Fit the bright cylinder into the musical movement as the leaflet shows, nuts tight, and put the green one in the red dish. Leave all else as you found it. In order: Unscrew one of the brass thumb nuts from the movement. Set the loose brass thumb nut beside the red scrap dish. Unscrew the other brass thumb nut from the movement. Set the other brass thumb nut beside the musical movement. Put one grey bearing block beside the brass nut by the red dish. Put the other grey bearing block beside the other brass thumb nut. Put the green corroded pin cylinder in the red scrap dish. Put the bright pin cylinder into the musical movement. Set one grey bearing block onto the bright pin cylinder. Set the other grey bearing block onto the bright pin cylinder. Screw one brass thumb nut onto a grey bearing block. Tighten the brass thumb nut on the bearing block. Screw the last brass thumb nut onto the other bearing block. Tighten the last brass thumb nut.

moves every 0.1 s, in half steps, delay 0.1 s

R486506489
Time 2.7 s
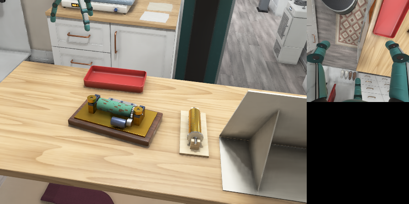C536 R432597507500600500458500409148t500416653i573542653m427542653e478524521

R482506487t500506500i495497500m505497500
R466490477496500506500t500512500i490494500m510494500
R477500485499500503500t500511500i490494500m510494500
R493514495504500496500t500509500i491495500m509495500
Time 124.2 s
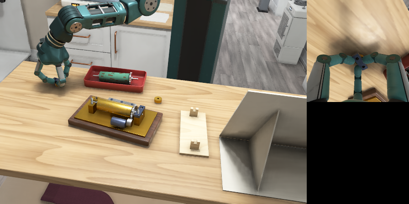C536 R421639463500600500600500507020t500483635i518510636m486508635e492576502

R500504500t500489501i507504500m489507501
Rt500490501i507504501m490506501
Rt500495500
Ri502501500m498501500
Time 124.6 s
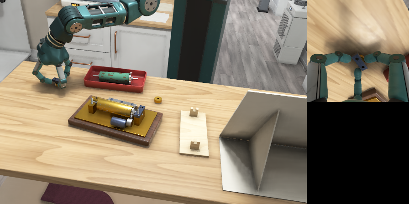C536 R421639463500600500600500507041t500471636i525514636m476514636e492576502

hold
Rt500501500
R500502500
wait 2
R500496500
R500478500
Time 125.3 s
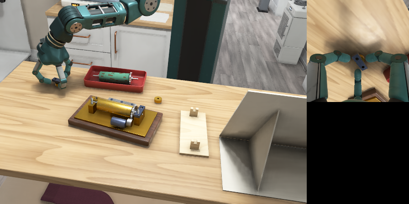C536 R421639463500600500600500507042t500471636i526515636m474515636e492576502

R500462500
R500456500
R500458500
R499460498
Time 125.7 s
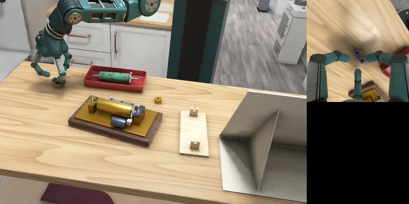C536 R421630463500600499600500507042t500471636i526515636m475515636e493576503

R499466498
R500482500
hold
hold
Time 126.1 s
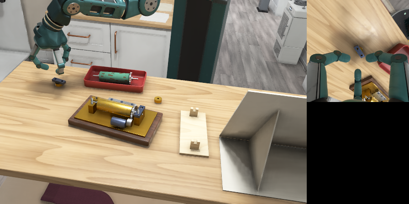C536 R421625463500600500600500507042t500471636i526515636m475515636e492576502

hold
Rt500495504i503502504m496502504
Rt500483513i516509514m484509514
Rt500463517i534519517m466520517
Rt500452512i540523512m460523512
Rt500464504i528516504m472516504
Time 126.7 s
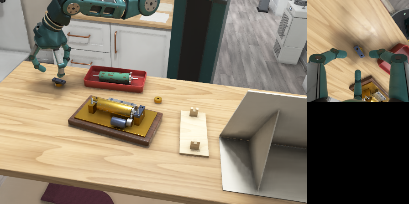C536 R421625463500600500600500507077t500454649i541523650m459523650e492576502

Rt500479498i518510498m482510498
hold
hold
Rt500503500i499500500m501500500
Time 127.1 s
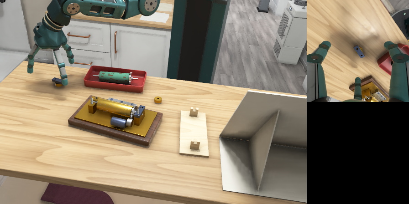C536 R421625463500600500600500507148t500416653i571541653m429541653e492576502

Rt500514500i493496500m507496500
Rt500515500i489494500m511494500
Ri490494500m510494500
Rt500505500i491495500m509495500
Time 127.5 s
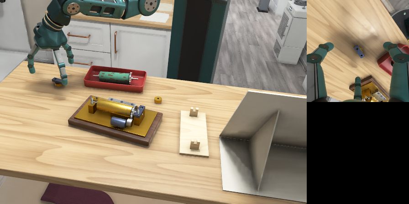C536 R421625463500600500600500507129t500429653i564537653m436537653e492576502

Rt500503500i490494500m510494500
Rt500504500i490494500m510494500
Rt500505500i490494500m510494500
Rt500507500i490494500m510494500
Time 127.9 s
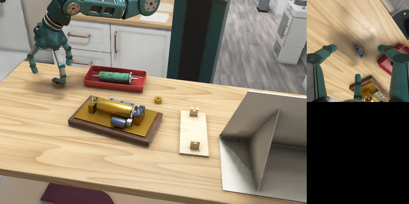C536 R421625463500600500600500507108t500435653i552530653m447530653e492576502

Rt500508500i490494500m510494500
Rt500508500i490494500m510494500
Rt500508500i490494500m510494500
Rt500508500i496497500m504497500
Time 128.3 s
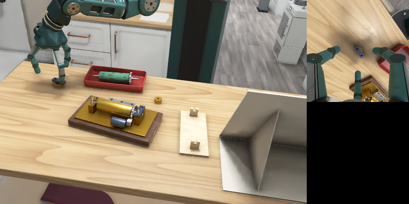C536 R421625463500600500600500507084t500444653i541524653m459524653e492576502

Rt500508500i495497500m505497500
Rt500511500
Rt500506499i490494498m510494498
Rt500501500i499499500m501499500
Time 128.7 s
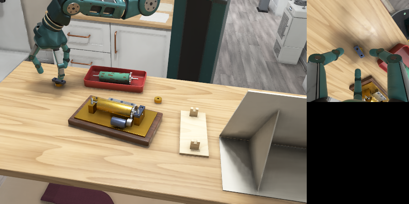C536 R421625463500600500600500507068t500455653i535520653m465520653e492576502

Rt500503500
Rt500504500
R504506509i502501500m498501500
R509512518500498500500
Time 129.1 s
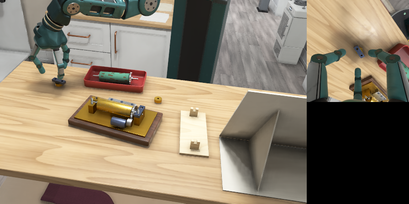C536 R421625463500600500600500508064t500459652i534520653m466520653e492576503

R512516525500496500500
R510514526
R507510519
hold
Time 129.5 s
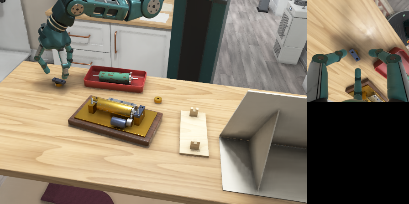C536 R423627468500600500600500509064t500460652i535520653m465520653e495580506

hold
hold
hold
R500500496495514503500
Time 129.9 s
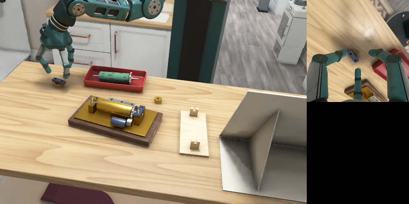C536 R424628468500600500600500509064t500460652i535520653m465520653e495580506

R498498492489530505500
R497496490482544504500
R495496489479552503500
R495498489477556502500
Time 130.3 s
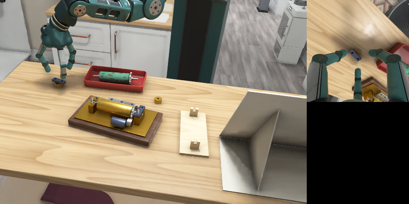C536 R423627466496599490599502485064t500460652i535520653m465520653e497580506

R494500487476556501500
R494500487474556497500
R494500487473556495500
R495500489474552493500
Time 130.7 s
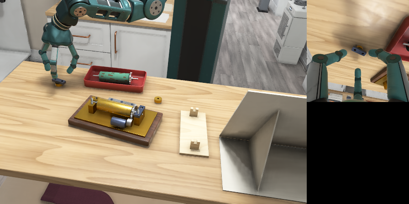C536 R422626463490596475585496447064t500460652i535520653m465520653e496580506

R495502489476546492500
R496502491481536494500
R497504495487526495500
R499504498492514497500
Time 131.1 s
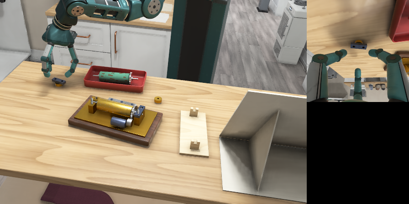C536 R421626461485592465566483427064t500460652i535520653m465520653e495579505

hold
R502502499
hold
hold
hold
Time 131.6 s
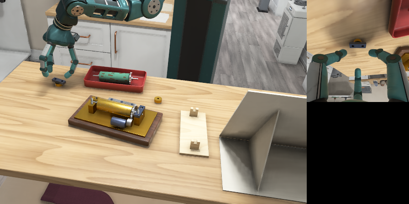C536 R421626461484591463561480424064t500460652i535520653m465520653e495579506

R500520500500502500500
R500536500
R500542500500502500500
R500534500
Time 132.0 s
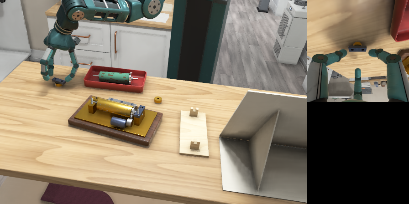C536 R421631461484591463560480423064t500460652i535520653m465520653e495580506

R500522500
hold
hold
hold
hold
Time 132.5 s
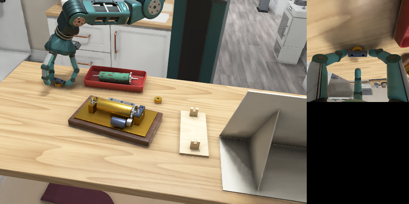C536 R421634461483591463560480423064t500460652i535520653m465520653e496580506

Rt500502500i497499500m503499500
Rt500505500i496497500m504497500
hold
Rt500504500i496497500m504497500
Rt500501500i498499500m501499500
Rt500504499i494497498m505497498
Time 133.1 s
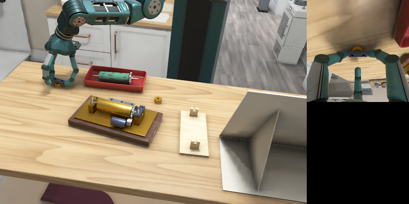C536 R421634461483591463560480423055t500464652i531518653m470517652e496580506

Rt500507498i490494497m509495497
Rt500509497i489494496m510494496
R500498500t500510498i489493497m508495498
R502478499500498500500
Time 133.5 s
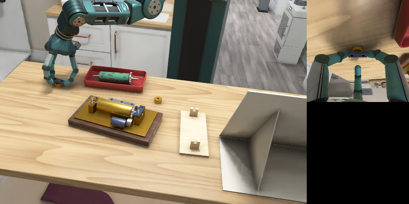C536 R421634461483591463560480423045t500465652i529517652m479512649e496580506

R506458495503494501500
R518454482507480501500i488493496
R531460472511464499500t500508498i489494497m499500501
R542466459513450500500t500507498i491495497m497502501
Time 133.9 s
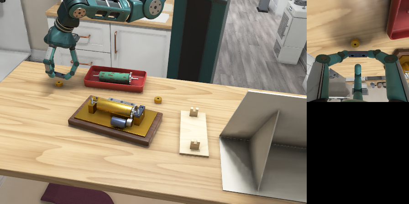C536 R423626458486592464568482429044t500465652i530517652m481511649e496580505

R551470453513440500500t500505498i493496498m496502501
R555474449511436499500i494496498m495503501
R554478451510436497500t500505499m497502501
R554482451507434497500t500509498i490494497m502499499
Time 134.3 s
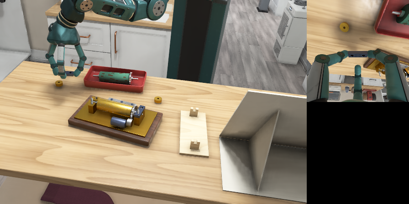C536 R436619447503596471594487467048t500465652i530517652m477513650e499579500

R554484451505434496500i489493496m505497498
R552488450499436494500t500510497i488493496m506497498
R553492450498436492500
R554498451496436493500t500510497
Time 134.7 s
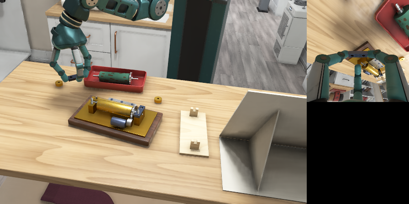C536 R446616438517596477598484508044t500465652i530517652m481511649e499578497

R554502451494436492500t500509498m500500501
R552504452490438489500t500508498i490494497m498501501
R548506457490444489500t500507498i491494497m497502501
R538504464491456491500t500506498i492495498m496502501
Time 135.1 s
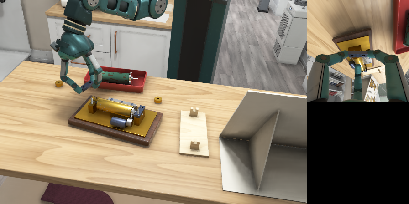C536 R457616428532593484583480551044t500465652i530517652m481511649e498575493

R526504476492468493500i493496498m496502501
R514502487494484496500i492495498m498501500
Rt500509498i489493497m503498499
Rt500510497i488493496
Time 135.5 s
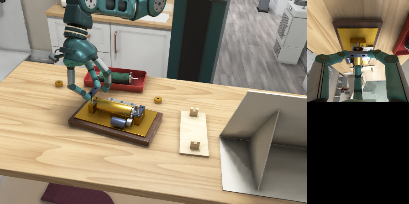C536 R462616423538591487571480568046t500465652i530517652m478513650e497572491

Rm504498499
R498504501
R500514500t500509498i489493497m500500501
R503524501t500508498i490494497m498501501
